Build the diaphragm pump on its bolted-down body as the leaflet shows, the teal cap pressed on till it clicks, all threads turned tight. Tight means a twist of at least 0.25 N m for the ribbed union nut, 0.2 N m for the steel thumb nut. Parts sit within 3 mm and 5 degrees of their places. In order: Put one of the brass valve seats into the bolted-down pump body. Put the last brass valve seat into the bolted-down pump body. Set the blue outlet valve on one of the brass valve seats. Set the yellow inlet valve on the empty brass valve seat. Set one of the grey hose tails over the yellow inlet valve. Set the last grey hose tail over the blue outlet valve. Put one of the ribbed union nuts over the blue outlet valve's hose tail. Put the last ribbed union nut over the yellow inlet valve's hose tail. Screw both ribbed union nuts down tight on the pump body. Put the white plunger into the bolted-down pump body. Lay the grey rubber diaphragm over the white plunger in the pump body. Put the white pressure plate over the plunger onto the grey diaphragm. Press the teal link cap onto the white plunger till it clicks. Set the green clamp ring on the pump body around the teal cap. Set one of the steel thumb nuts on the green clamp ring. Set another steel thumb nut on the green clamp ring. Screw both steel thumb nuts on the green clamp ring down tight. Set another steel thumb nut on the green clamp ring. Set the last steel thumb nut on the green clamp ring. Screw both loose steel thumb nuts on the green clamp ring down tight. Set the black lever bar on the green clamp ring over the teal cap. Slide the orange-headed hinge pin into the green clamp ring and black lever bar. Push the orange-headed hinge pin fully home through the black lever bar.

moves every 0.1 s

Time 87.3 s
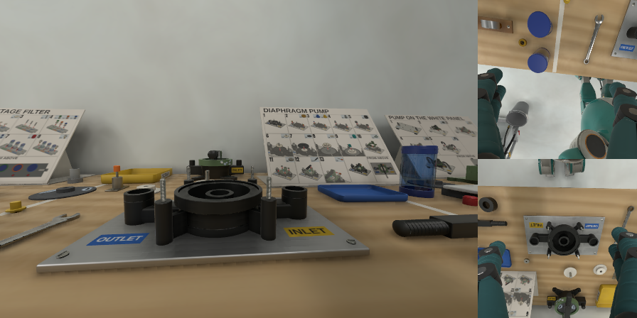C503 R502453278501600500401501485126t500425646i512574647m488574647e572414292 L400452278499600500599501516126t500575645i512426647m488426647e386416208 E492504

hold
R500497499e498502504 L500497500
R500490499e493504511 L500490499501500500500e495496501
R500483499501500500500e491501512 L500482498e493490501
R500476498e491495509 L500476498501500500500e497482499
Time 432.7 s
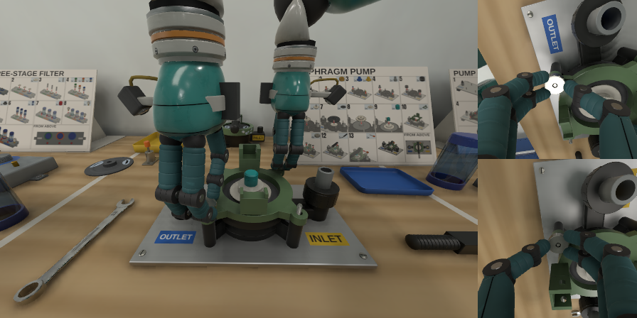C525 R520531317500600500487500401015t500483645i512516646m488515646e584456284 L488531290500600500537500593016t500516645i512482646m488484646e417452283 E500525

R501500500499555501500t500509497i500494498m500493498 L500500500501555500500t500492497i500506498m500507497
R501500499499544500500t500503499i500498499m500498499 L500500500500544500500t500498499i500502499m500502499
R500500499500528500500t500499500i500501500m500501500 L500500501500528500500t500501500i500499500m500499500
R500500500500504500500t500498500i500502500m500502500 L499500501500504500500t500502500i500498500m500498500
R500500500500481500500t500497500i500503500m500503500 L499500501501481500500t500503500i500497500m500497500
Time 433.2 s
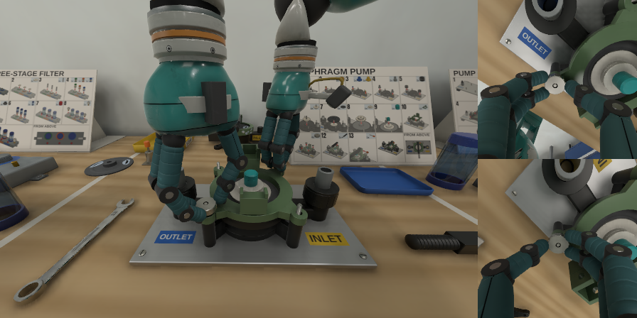C525 R520531317500600500443500418020t500480645i512517646m488517647e584455284 L488531290500600500576500565020t500518645i512481646m488483647e417453283 E500525

R500500500500462499500 L499500501500461500500t500503500i500497500e501495500
R500500500501449499500e500500501 L499500501500449500500i500498500m500498500
R499500500501443499500t500500499 L499500501500443500500i500501500m500497500
R499498500501442499500t500500499i500501500m500502500 L500499500500442500500t500501500i500501500m500498500
R499500500500442499500t500499500i500502500m500503500 L500500500499442500500
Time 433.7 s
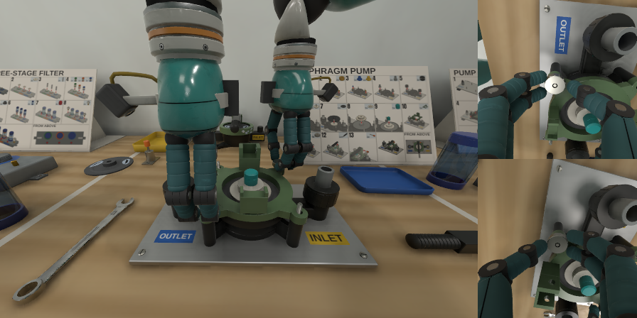C525 R519530317500600501537501407023t500479644i512519646m488519646e584456284 L488530290500600501487499599025t500521645i512479646m488479647e417451283 E500525

R499500500500445500500t500502501i500497501m500497500 L500500500499445500500t500496500i500503500m500504500
R500501500500456500500 L499500500499456500500t500496500i500504500m500505500e501495499
R500500500501470499500t500503500m500496500 L499500499500470500500
R500500500501484500500t500501500i500499500m500499500 L500500499500485500500t500498499i500501500m500501499
R500500500500495500500t500506498i500496498m500496499 Lt500494497i500504498m500504498
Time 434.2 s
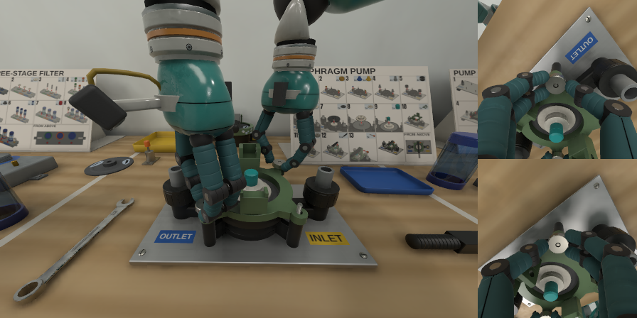C525 R519530317500600501583501444020t500480645i512517647m488517647e584458284 L487530290500600501434499575019t500518645i512482646m488483646e417449283 E500525

R500500500t500511496i500492496m500493497 L501500500500499500500t500493497
Rm500492497
Rt500511496i500492497m500491497 Lt500493498i500505499m500504499
R500499500500502500500t500511496i500492498 L501499500500503500500t500492497
R500500499499512500500t500512496i500491498m500491497 L501499500499512500500t500491497i500506499m500505499
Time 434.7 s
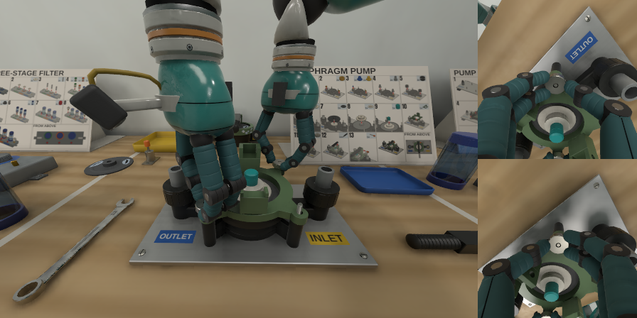C525 R519530317500600501581500441015t500483645i512515646m488515646e584458284 L488530290500600500436500577017t500517645i512483646m488485645e417450283 E500525

R500500499499524500500 L501499499499524500500t500490496i500507498m500505498
R500500499499539501500 L501499499500540499500t500488495i500508497m500506498
R500500499499551501500t500511496i500492497m500492497e499495499 L501499500501552499500i500509497m500507498
R500500499499556500500t500509497i500493498m500493498 L501499500501557500500t500486495i500510497m500508498
R500500499500557500500t500508497i500495498m500494498 L501499499501557500500m500508497
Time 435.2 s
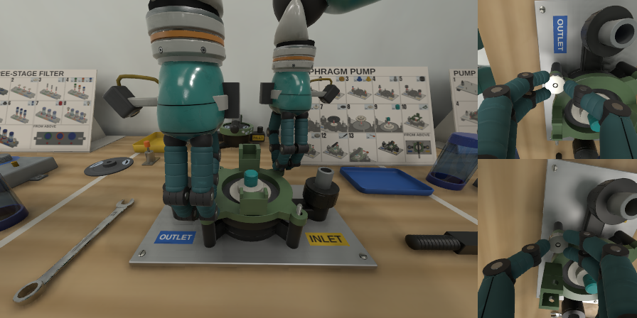C525 R519531317500600500509500400015t500482645i512515646m488515646e584457284 L488531290500600500517500598015t500516645i512483646m488485646e417452283 E500525

R501501499500557500500t500507497m500495498 L500500499500557499500t500487495m500509497e499502501
R501500499499555501500t500505498i500497499m500497499 L500500500500555499500t500491497i500508498m500506498
R500500499499544501500t500502500i500499500m500499500 L500499500501544500500t500497499i500503499m500502499
R500500500500528500500t500499500i500501500m500501500 L500499500501528500500t500501500i500499500m500499500
R500500500500504500500t500499500i500502500m500502500e498496499 L500500501500504500500t500502500i500498500m500498500
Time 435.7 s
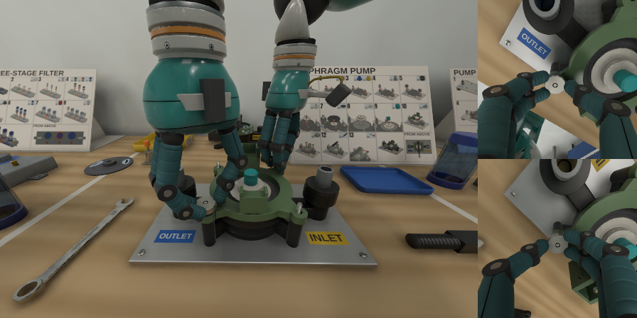C525 R519530317500600500437500422018t500480645i512516646m488516646e584455284 L488530290500600500581500559018t500517645i512481647m488483646e416453283 E500525

R500500500500481500500t500497500i500504500m500503500 L499500501500481500500t500503500i500497500m500497500
R500500500500462500500i500504500m500504500 L499500501500461500500
R500502500500449499500 L499501500499448500500
R500500501501443499500 L500500500499443501500t500502500m500498500e501494500
R499499501501443500500 L499499500499443501500
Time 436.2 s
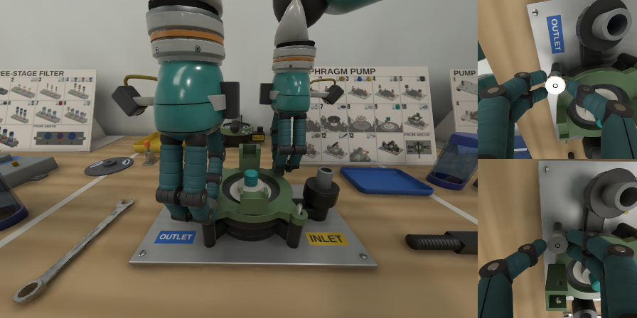C525 R519531317500600500517500401025t500478646i512520646m488520646e584456284 L488530290500600500509500600024t500520645i512479647m488480646e417452283 E500525

R499499500500443500500i500502500m500501500 L499500500500443501500
R500500500500445499500t500504500i500496500m500496500 L500500500500445501500t500496500i500504500m500504500
R500501500501456500500t500503499i500498500m500498500 L500500500499457500500t500498500i500502500m500501500
R499500500501472500500t500507498i500494499m500495499 L500500500499472500500t500493498i500506499m500505499
R500499500500496500500t500502500i500499500m500499500 L500500499500496500500t500499500i500501500m500500501
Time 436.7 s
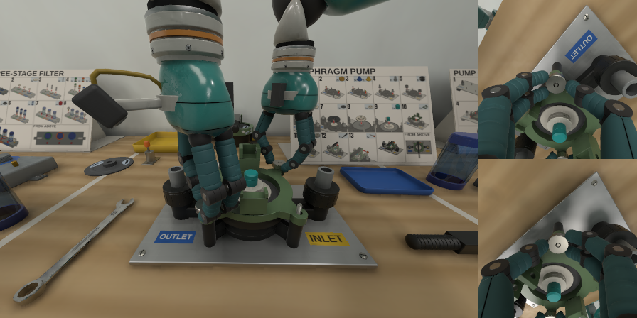C525 R519531317500600500580500440019t500481645i512517646m488517646e584459284 L488530290500600499438500578019t500518645i512482646m488483646e417451283 E500525

R500499500500519500500t500507498i500496499m500496499 L500500500501519500500t500495499i500504499m500503500e501498500
R500500500500539500500t500510496i500492497m500493497 L500500500500539500500t500493498i500506498m500505499
R501500500500552500500t500512495i500491496m500491497e499494500 L501500500500552499500m500505498
R501500500499556501500t500510496i500492497m500493498 L501500500500556499500t500492497i500506498m500505498
R501500499499558501500 L501499500501557499500i500506498m500505498
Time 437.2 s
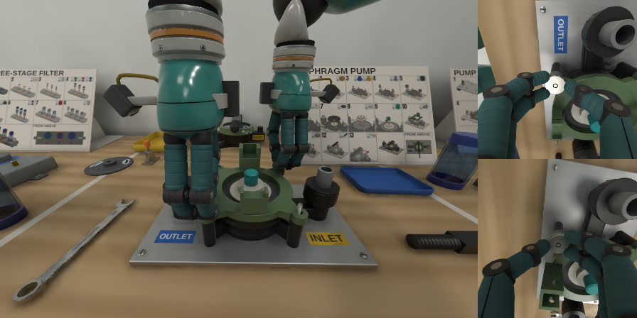C525 R519530317500600500509500400016t500483645i512516646m488515646e584457284 L488530290500600499517501599017t500517645i512483646m488483646e417452283 E500525

R501499499499558500500t500509497i500493498m500495499 L501499500501557499500t500491497i500507498m500506498e500501500
R501499499499555500500t500507498i500495499m500496499 L500500500501555500500t500493497i500506498m500505498
R500500499500544500500t500503499i500498499m500498499 L500499500501544500500t500498499i500502499m500502499
R500500499500528500500t500499500i500501500m500500499e499495499 L500499500500528500500t500501500i500499500m500499500
R500500499500504500500t500498500i500502500m500502500 L500500501500504500500t500503500i500498500m500498500
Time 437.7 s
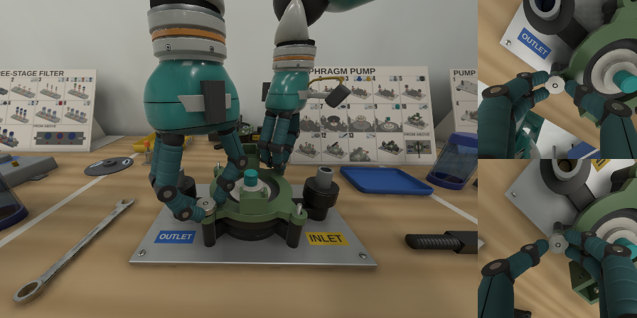C525 R520530317500600500437500422019t500480645i512517646m488517646e583455284 L488530290500600499580501560019t500518645i512481646m488482646e417453283 E500525

R500500500500481500500i500503500 L500500501500481500500t500503500i500497500m500497500
R500501500500461500500 L499500500500462500500
R499500500500449500500t500500499m500501500 L499500500500449500500
R499500500500444499500 L499500500499443501500t500502500m500499500e501494500
R499500500501443500500 L499500500499443501500m500499500
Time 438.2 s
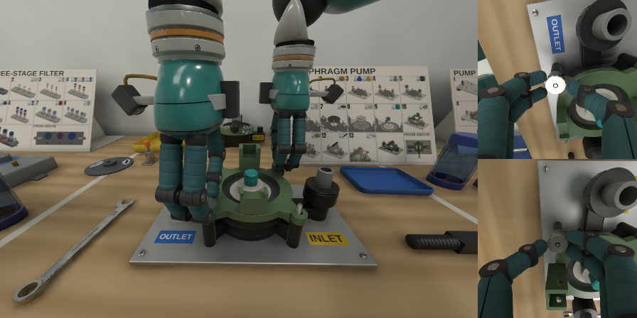C525 R519530317500600500516500401023t500479645i512519646m488518646e584457284 L488530290500600499509501600025t500521645i512479646m488480646e417452283 E500525

R500500500501443500500 L500500500500443501500
R500499500501444499500t500502501i500497501m500498501 L500500500500445500500t500497500i500504500m500504500
R499500500500456499500t500503501 L499500500499456500500
R499501500500472500500 L499500500499472500500t500496500i500504500
R500500500500496500500t500501499i500499499m500498499 L500500500500496500500t500499500i500501500m500501500
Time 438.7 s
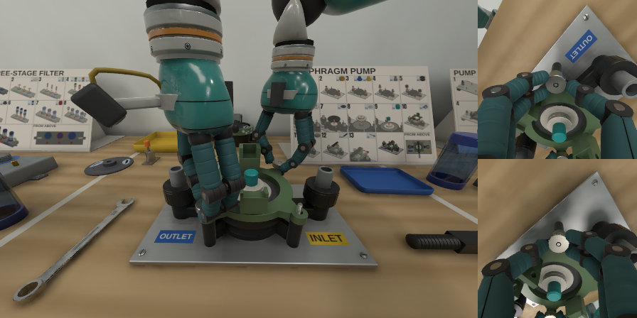C525 R519530317500600500580500440020t500481646i512518647m488517647e584459284 L488530290500600500438500578020t500519645i512482647m488483646e417451283 E500525

R501500500500519500500t500506497i500494497m500494497e500495499 L501500500500519500500t500494497i500505498m500504498e501498500
R501500500500539500500t500511495i500491496m500490496 L501500500500539500500t500488496i500509497m500509497
R501499501500552501500t500512495 L501500500501552500500t500486494i500511496m500510496
R500500500499557501500t500512495 L500500500501556499500t500492498i500509498m500505499
R500500500499557500500t500511496m500491497 L500500500500557499500i500510497e499502500
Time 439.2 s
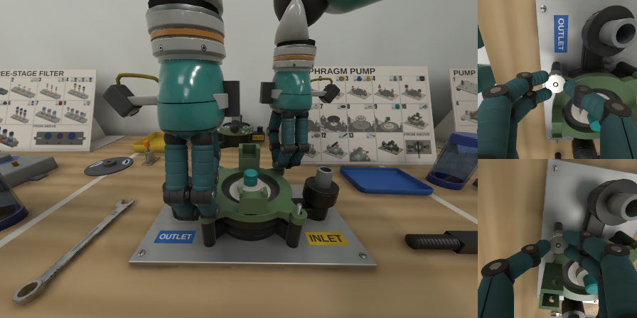C525 R519530318500600500509500400015t500483644i512514645m488516646e584457284 L488530290500600500516500599015t500516644i512482647m488486645e416452283 E500525

R500500499499557500500i500494498 L500500500501558499500
R499501499500555501500t500508497i500496498m500492497e499494500 L500500500501555500500t500495498i500507497m500502499
R498501500500538501500t500502499i500500501m500496498 L499501501500538500500t500498499i500503499m500501500
R499502501499519500500t500498500i500503501m500500499 L498501502500519500500t500501500i500500499m500498500
R499502501499510500500t500496500i500505501m500503500 L498501502501510500500t500503500i500499500m500495501
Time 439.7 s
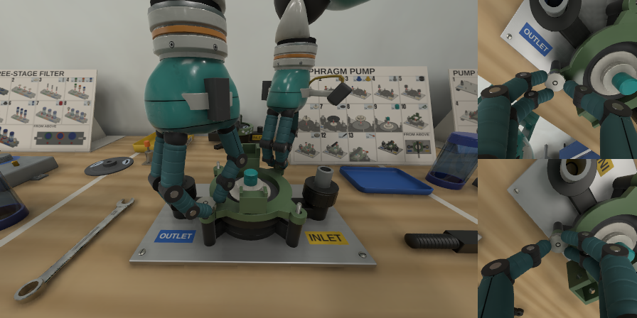C525 R520530317500600500443500418014t500483643i512513645m488516646e583455284 L489530290500600499576500565016t500516644i512480647m488488644e417453283 E500525

R499503500500508500500t500496501 L498501503501508500500t500504500i500498500m500494501
R499502500500508500500 L498501503500508500500t500503500
R500501501500507500500 L497500503500507500500t500501500m500494501
R500500501500501500500i500501500 L497500503501500500500m500493502
R500500500500494500500 L499501502500494500500m500496501
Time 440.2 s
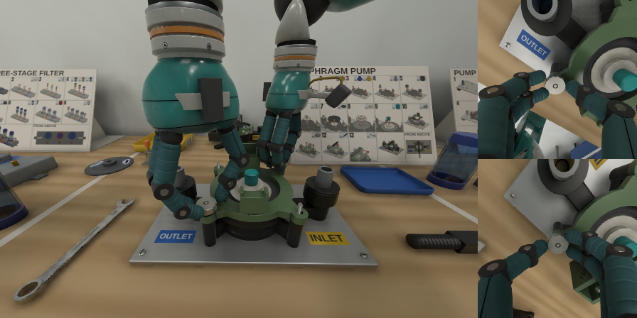C525 R520530317500600500436500423021t500480644i512517645m488518646e584455284 L488530290500600500581500559023t500519644i512478647m488481646e416453283 E500525

R500500500500491500500 L500500500500491500500
R500500500500491500500 L501500500500491500500
R500500500500491500500t500501499 L501500500500491500500t500501500
R500500500500488500500t500502499 L500500500500487501500t500502501
R500500501500471500500t500500501i500502501m500503501 L499500500500471501500e502495499
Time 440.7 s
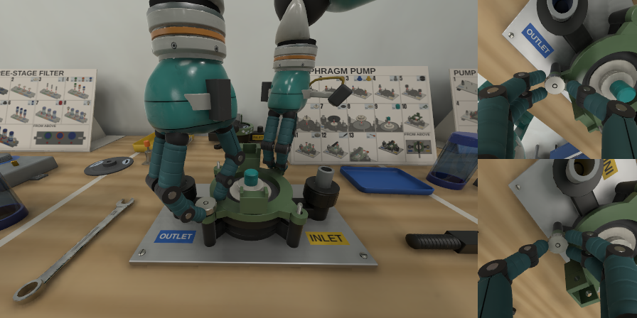C525 R520530317500600500451500413020t500480644i512517645m488518646e584455284 L488530290500600500569500572024t500520644i512478647m488480646e416453283 E500525

R499500501500452499500t500500501 L499500500500453500500t500502501m500499501
R499500500501444499500 L500500500499444500500
R499501499501443500500m500501500 L499501500499443500500t500501500
R499500500500443500500 L499500500499442501500e501495500
R500500500500445500500t500502501i500497501m500496500 L500500500499445501500t500496500i500505500m500505500
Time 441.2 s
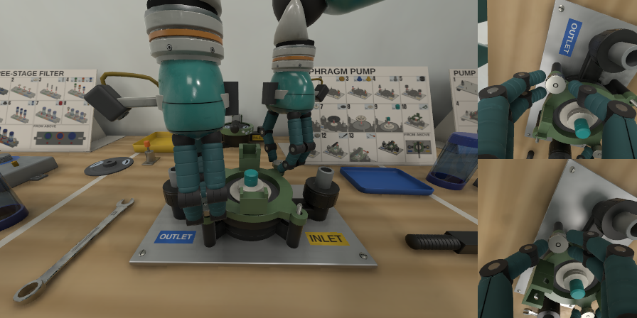C525 R519530317500600499556500417023t500480645i512519646m488521646e584458284 L488530290500600500466500594027t500522645i512478647m488479647e417451283 E500525

R500501499501456500500t500503501i500496501m500495500 L500500500500456501500i500506500
R500501500501470500500t500498500i500496500 L499500500500470500500m500506500
R499501500500484500500t500498500m500495500 L500501500500485500500t500496501i500501500m500506500
R499502499t500501500m500498500 L500502500t500497499i500503499m500502499
R500501500500500500500t500508498i500495498m500496498 Lt500492496i500508497m500505497
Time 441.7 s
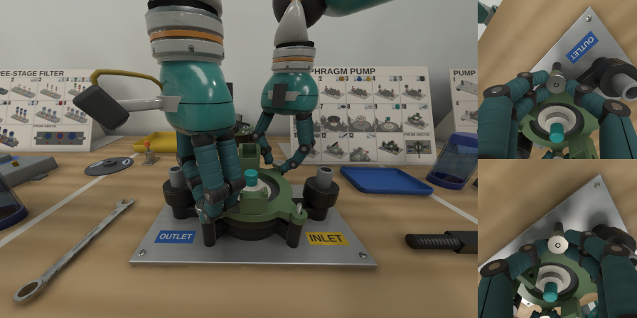C525 R519531317500600500583500444019t500480646i512516647m488516647e584459284 L488531290500600500434500575018t500518646i512482647m488485647e417450283 E500525

R500501500500501500500t500514496i500490497m500493497 Lt500490495i500510496m500507496
Rt500514495i500489496m500492496 Li500509497m500506498
Rt500510496i500491497m500494498 Lt500490497i500509497m500506498
Rm500493498
Rm500494498
R500500500500502500500t500512496i500490497m500492498 L499500500500502500500t500488496i500511497m500508498
R500500500500511500500t500514495i500488496m500491497 L499501499500510500500t500486494i500512496m500509497
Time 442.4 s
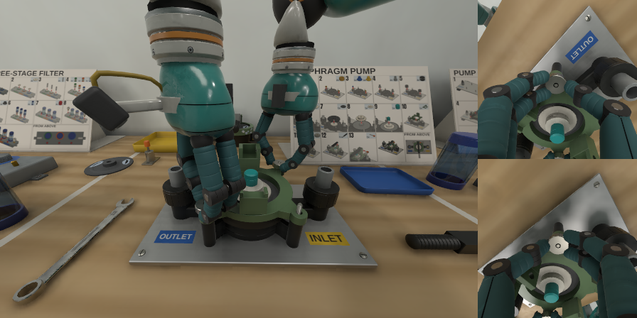C525 R519531317500600500581500441015t500482645i512515646m488515646e584459284 L488531290500600500437500578016t500517645i512482647m488485646e417451283 E500525

R499500500500519500500 L499501499500519499500i500513496m500510497
R499500500500523500500t500516493i500487495m500488495e498495500 L499501499500523499500t500484493i500515495m500511496
R499500499500523500500t500518491i500485494m500487494 L499501499500523500500t500483492i500517494m500512495
R500500500500496500500t500520491m500486494 L500500500500496500500t500482492m500512495
hold
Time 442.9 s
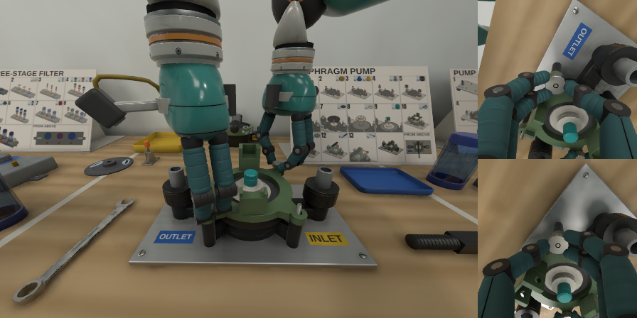C525 R519531317500600500569500428015t500483645i512515646m488514646e584458284 L488531290501600500452501587014t500516645i512483647m488487646e416452283 E500525

Ri500484493m500487495
hold
hold
L499500500500509500500t500481491i500517493m500513495
L499501500501519501500
L499501499501522501500
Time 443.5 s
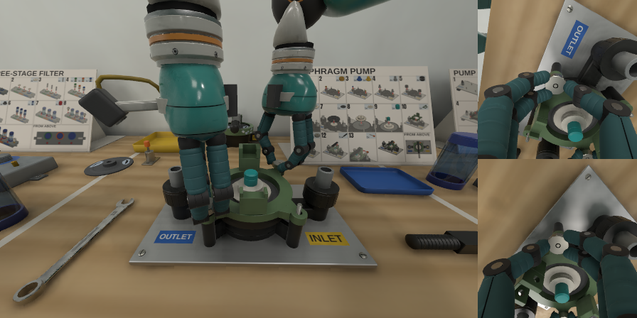C525 R519531317500600500570500428015t500483645i512515646m488514646e584458284 L488531290500600500468500595014t500516644i512483646m488487646e416452283 E500525

L499500499500523500500
L499501500500523500500
R500500500500500500500 L500500500500500500500
hold
hold
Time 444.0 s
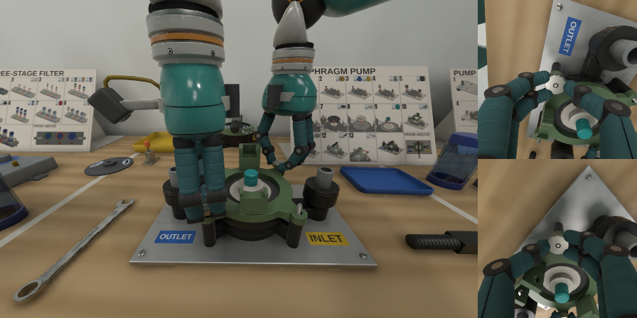C525 R519531317500600500570500429015t500483645i512515646m488514646e584458284 L488531290500600500479500598014t500516645i512483646m488487646e416453283 E500525

Rt500520491i500483493
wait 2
R500500500500502500500 L499500500500503500500
R500500500500506500500 L499500500500507500500
R500500500500508500500 L499500500500510500500
R500500500500508500500 L499500500500510500500
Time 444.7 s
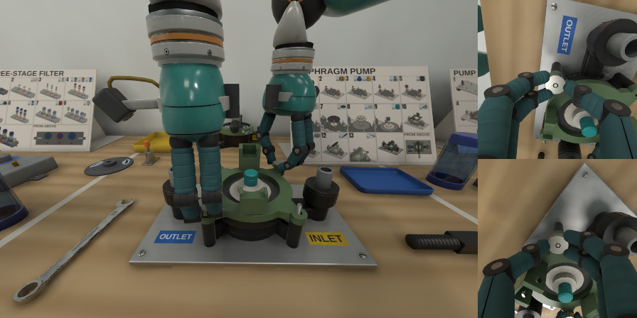C525 R519531317500600500564500423015t500482645i512515646m488514646e584458284 L488531290500600500490500599014t500516645i512483647m488488646e416453283 E500525

R500500500500506500500 L499500500500508500500i500518493m500511496
hold
R500500500500502500500
hold
hold
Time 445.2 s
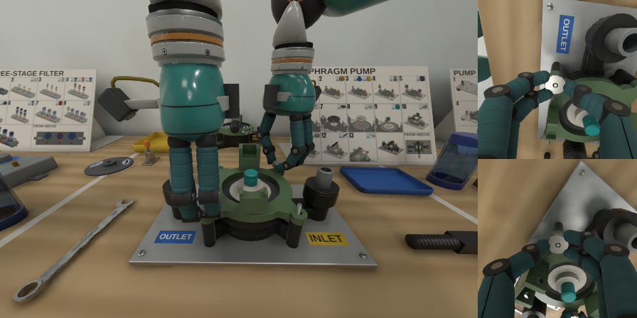C525 R519531317500600500561500421015t500482645i512515646m488514646e583458284 L488531290500600500494500600014t500516645i512483647m488488646e416453283 E500525

R500500500500502500500
R500500500500505500500
R500500500500507500500
R500500500500507500500
R501500500500505500500
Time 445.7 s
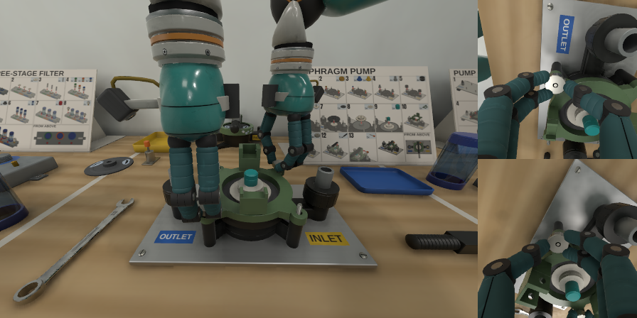C525 R519531317500600500554500416015t500483645i512516646m488513645e583458284 L488531290501600500494500600014t500516645i512483647m488488646e416453283 E500525

hold
Ri500482493m500490496
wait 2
R502499501t500510496i500491497m500495498
Rt500499500i500499500m500501500
R503498501t500498500i500502500m500502500
Rt500497500i500503500m500502500
R502499501500493500500t500497500i500504500m500503500
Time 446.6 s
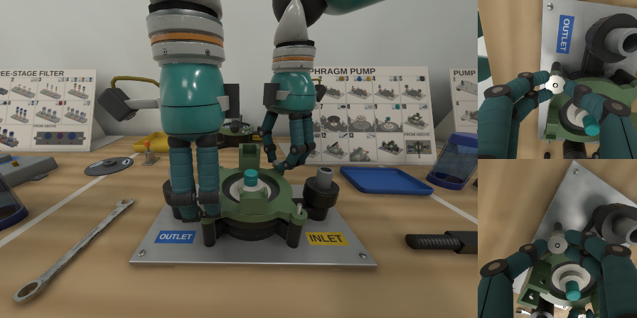C525 R519531317500600500553500415021t500479646i512517647m488516646e584458284 L488531290500600500494500600014t500516645i512483647m488488646e416453283 E500525

R500500501500482500500i500504500
R499500500500475500500m500502500
R499500499500473500500t500501500i500499500
R499500499500480500500t500505500i500495500m500497501
R499501500500491500500
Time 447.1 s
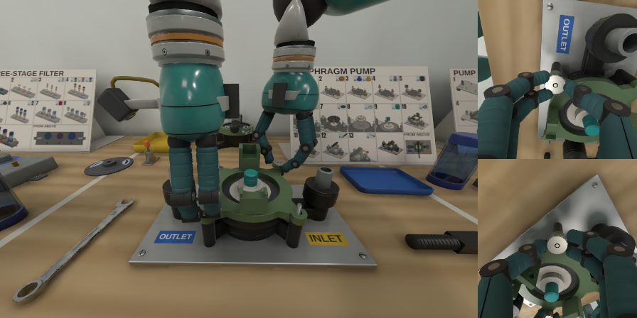C525 R519531317500600500582500443021t500479646i512518647m488517647e584459284 L488531290500600500494500600014t500516645i512483647m488488646e416453283 E500525

Rt500505500i500495500m500496500
R500500500t500499500i500495500m500498500
Rt500507497i500495498m500494497
Rt500514494i500491496m500489496
Rt500516493i500491495m500488495
Ri500491496m500489496
R500500500
R500501500t500514495
hold
R500501500500501500500
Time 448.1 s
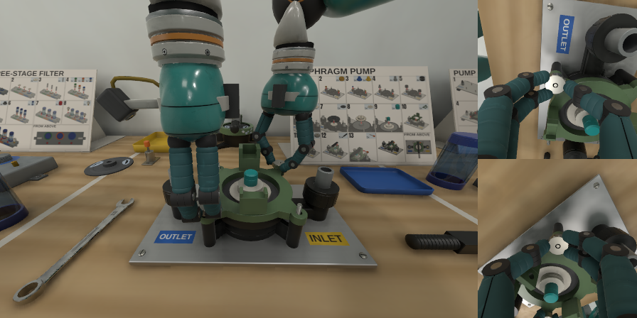C525 R519531317500600500583500444015t500482645i512514646m488515646e584459284 L488531290500600500494500600014t500516645i512483647m488488646e416453283 E500525

hold
hold
R500501499501510500500t500517493i500489496m500486495
R500501499501520500500t500519492i500487495m500485494
R500501499500523500500t500520491m500484494
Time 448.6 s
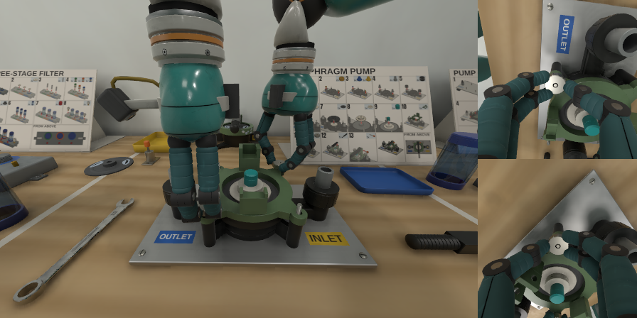C525 R519531317500600501573500432015t500482645i512514646m488515646e584459284 L488531290500600500494501600014t500516645i512483647m488488646e416453283 E500525

R500501499499522500500
R500500500500495500500 L500500500500500500500
hold
Li500519492m500510496
hold
hold
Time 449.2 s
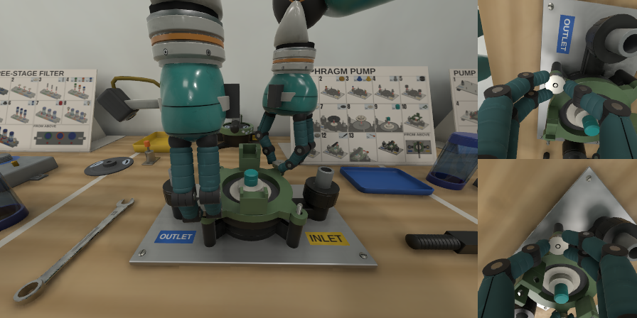C525 R519531317500600501571500429014t500483645i512513646m488514646e584459284 L488531290501600499493501600014t500516645i512483647m488488646e416453283 E500525

R500500500500505500500
R500500500500509500500
R500500500500511500500
R500500500500510500500
R500500500500506500500
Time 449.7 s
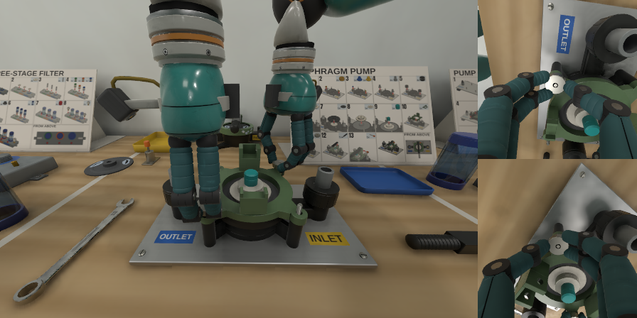C525 R519531317500600501561500421015t500483645i512513646m488515646e584459284 L488531290500600499493501600014t500516645i512483647m488488646e416453283 E500525

R500500500500503500500
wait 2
Rt500510496i500494498m500491497 Lt500490496i500510496m500505498
Rt500499500i500499500m500499500 Lt500501500i500501500m500501500
Rt500498500i500501500m500501500 Lt500502500i500499500m500498500
Rt500498500i500503500m500503500 Lt500503500i500498500m500497500
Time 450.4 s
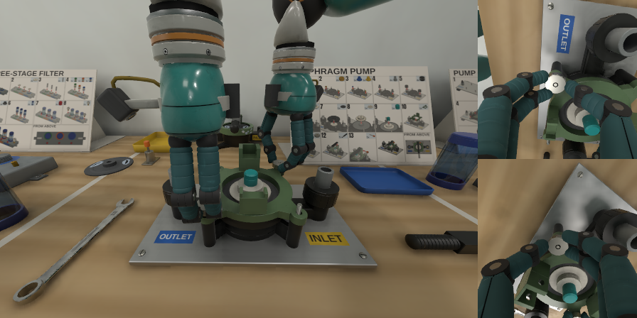C525 R520531318500600501559500419018t500480645i512514646m488516647e584459284 L488531290501600499494501600017t500518645i512481647m488487646e416453283 E500525

Rt500497500i500505500m500504500 Lt500503500i500497500m500496500
R499500499500501500500t500497500i500505500m500504500 L499497500500501500500t500504500i500496500m500492500
Ri500504500 L499482500t500504500m500491500
R500497500t500500499i500502500 L499466501500498500500t500504500i500497499m500491500
R500484500t500501500i500502500m500502500 L495455503500487500500t500507501i500494500m500491501
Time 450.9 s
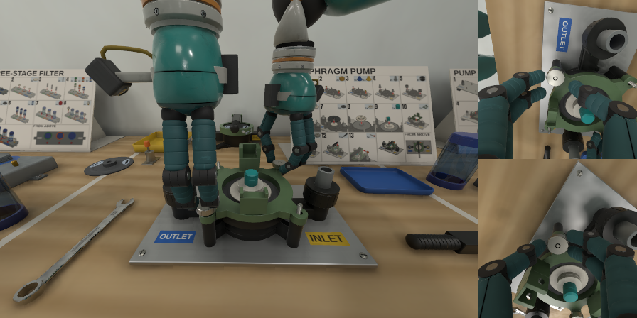C525 R519531317500600500558500418026t500477645i512519646m488520647e584458284 L488525290501600500494500600028t500523645i512477647m488479646e415449282 E500525

R499468500t500497500i500505500m500505499 L486453508500476501500i500495500m500494501
R496455501500498500500t500494501i500508501m500507500 L469466517500471501500m500497500
R490451502500496500500m500506500 L454483525499471500500t500502500m500499500
R473459506500494500500t500496500 L446492529499470500500
R456471510499494500500t500498500 L444493530500469500500e467496478
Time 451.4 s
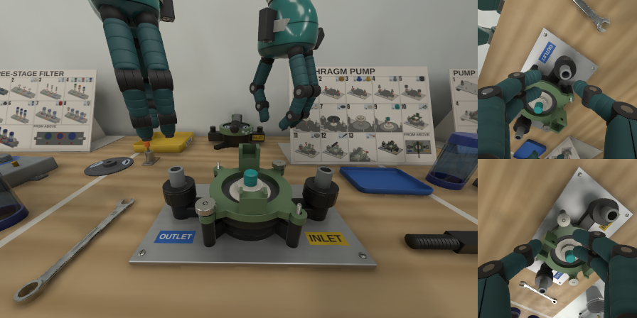C525 R513509319500600501562501422038t500472646i512527647m488527647e579448284 L469507300501600500444501583040t500529646i512473647m488472647e400441272 E500525

R449480511499494500500 L446494529500469501500e472496479
R451483510500494500500i500501500 L446493530500469501500e476498481
R460487508500495500500 L446494529500469501500e480500483
R470491506500496500500 L447494529500469501500e484501486
R483494504 L447493529501468501500e488499488
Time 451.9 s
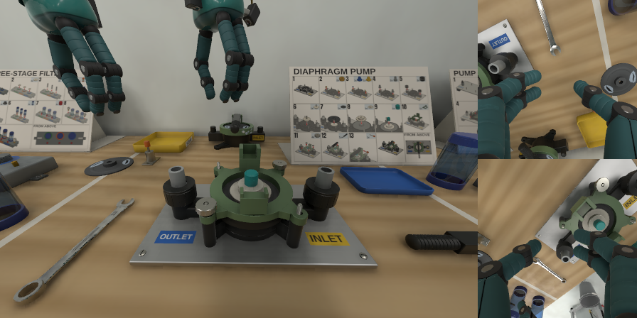C525 R490500324500600500570500428039t500471645i512528647m488528647e554446286 L438504316501600500407501537040t500529646i512472647m488472647e387440262 E500525

L447494529500469501500
L448492529500470500500
L451494527500471500500
L459496522501476501500
L468497517501482501500
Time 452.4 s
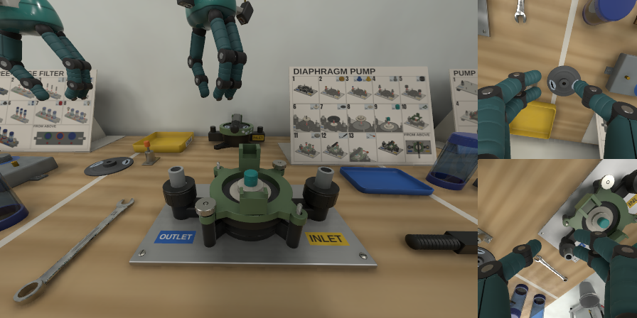C525 R489500324500600500570500429039t500471645i512528647m488528647e552446286 L413500329501600499401501486040t500529646i512472647m488472647e385442260 E500525

L483498509500490501500
L495499503
hold
hold
hold
